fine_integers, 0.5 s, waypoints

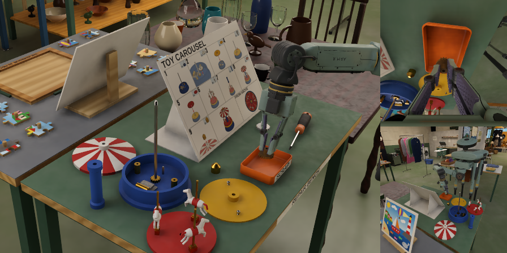R 567 21 81, -6 27 -96, -97 -24 0, 15. Base. Camera -20 1034 835, 55 -65 -52, -74 -67 4
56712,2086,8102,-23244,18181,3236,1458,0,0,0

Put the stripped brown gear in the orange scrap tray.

56754,1190,6080,-23269,18203,3272,892,0,4,2
